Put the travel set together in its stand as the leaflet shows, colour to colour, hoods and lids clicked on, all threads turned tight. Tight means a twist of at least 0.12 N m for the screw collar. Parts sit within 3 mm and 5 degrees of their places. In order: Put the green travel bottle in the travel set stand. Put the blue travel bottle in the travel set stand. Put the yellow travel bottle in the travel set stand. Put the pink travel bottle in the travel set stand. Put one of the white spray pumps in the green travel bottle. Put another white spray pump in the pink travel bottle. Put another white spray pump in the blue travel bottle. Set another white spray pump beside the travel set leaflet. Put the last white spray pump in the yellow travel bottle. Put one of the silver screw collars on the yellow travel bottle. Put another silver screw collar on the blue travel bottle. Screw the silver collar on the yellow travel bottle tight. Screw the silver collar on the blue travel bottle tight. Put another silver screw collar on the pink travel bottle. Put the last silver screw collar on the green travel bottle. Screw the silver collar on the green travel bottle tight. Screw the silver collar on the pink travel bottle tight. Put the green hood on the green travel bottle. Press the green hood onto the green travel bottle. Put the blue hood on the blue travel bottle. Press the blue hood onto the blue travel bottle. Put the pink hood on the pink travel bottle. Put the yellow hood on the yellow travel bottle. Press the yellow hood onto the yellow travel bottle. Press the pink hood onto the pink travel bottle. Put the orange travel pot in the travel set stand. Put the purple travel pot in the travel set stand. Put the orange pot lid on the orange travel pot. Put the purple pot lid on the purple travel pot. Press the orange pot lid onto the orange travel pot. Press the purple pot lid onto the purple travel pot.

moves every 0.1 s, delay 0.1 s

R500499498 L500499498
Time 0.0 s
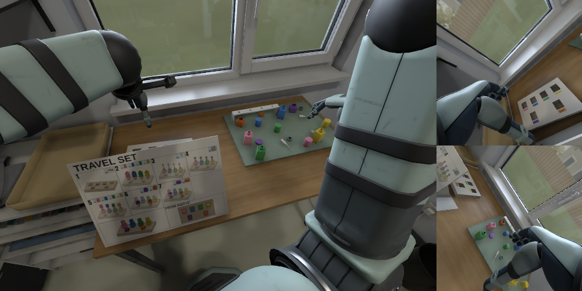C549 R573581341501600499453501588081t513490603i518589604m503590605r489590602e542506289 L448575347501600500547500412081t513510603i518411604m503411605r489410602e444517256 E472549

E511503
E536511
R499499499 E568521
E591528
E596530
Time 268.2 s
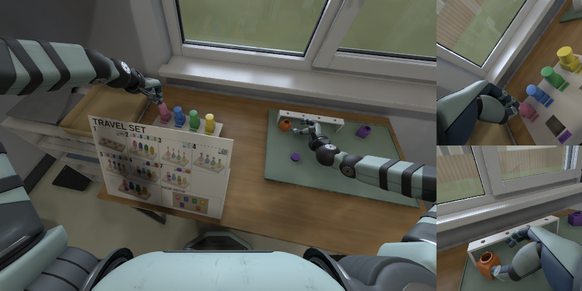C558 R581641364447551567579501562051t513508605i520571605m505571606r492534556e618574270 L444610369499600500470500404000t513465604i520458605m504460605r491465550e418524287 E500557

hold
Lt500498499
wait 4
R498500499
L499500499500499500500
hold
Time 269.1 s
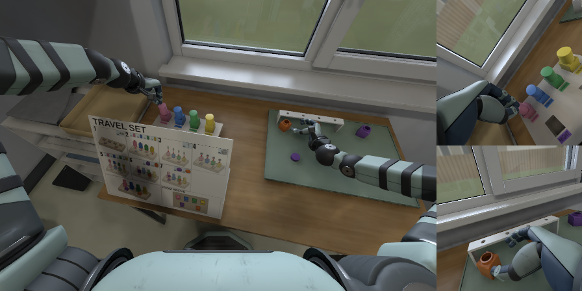C558 R581641364447551567579500562051t513508605i520571605m505571606r492534556e618574270 L444610369499600500471500404000t513465603i520458605m505459605r491465550e417525287 E500557

R499499499
L499499499
hold
R497505500500501500500
R494517501500503500500
R491523505500504500500
R487520511500504500500
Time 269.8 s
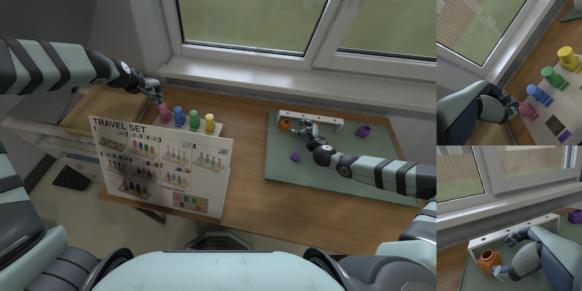C557 R580644364448551568580501560051t513508605i520571605m505571606r492534556e617575273 L444610369499600500471500404000t513465603i520458605m505459605r491465550e418525287 E500557

R486512515t500504500i500497500m500496500
R486506517t500505500i500495500m500495500e486509517
R489502513t500505500m500495500
R494501506t500504500i500495500m500494500
R499499501t500504500i500495500m500494500
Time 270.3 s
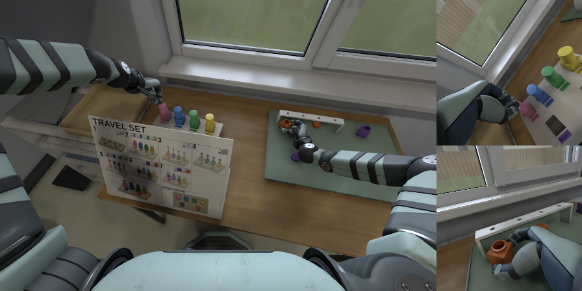C558 R573651371450551570582501557042t513512605i520567606m505567606r492534556e610580282 L444610369499600500471499404000t513465603i520458605m505459605r491465550e418524287 E500557

Rt500504500i500494500m500494500
Rt500504500i500494500m500494500 Li499503499
Rt500499500i500494500m500499500
Rt500504499i500498499m500497498
R498498495t501513497i499495498m500494497r500500498
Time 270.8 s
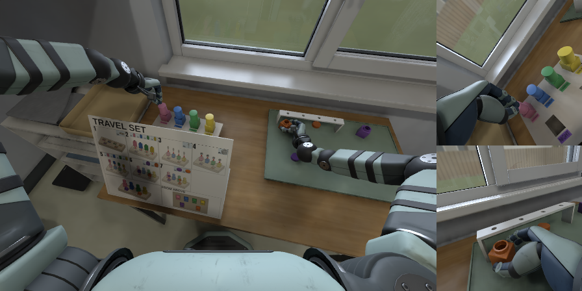C558 R573651372451551570582501557034t513514605i520560606m505560606r492534556e609580283 L444610369499600500471500404000t513465603i520458605m505459605r491465550e418524287 E500557

R496497489t502522495i499493498m500491497
R495498484t501510498i499496499m500496499r500500499
R494500482500501499500t500498501i500500501m500500501r500500501 Li500502499
R495501486t500497500m500501500
R497500493500500500500t500497500i500501500m500501500
